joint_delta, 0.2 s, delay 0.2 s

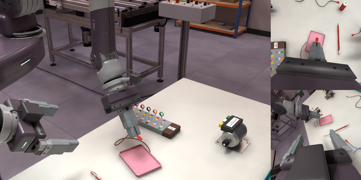R joints 16 28 40 124 -77 -61 11, 337 -71 1041, 32 80 -51, 76 -54 -36, 94. L joints -2 28 56 96 149 38 0, 442 107 932, 50 -33 -80, -55 -84 0, 3. Torso joints 837. Camera 659 -500 1397, -29 84 -46, 94 33 0

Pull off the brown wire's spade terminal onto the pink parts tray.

L447569411449470327590497
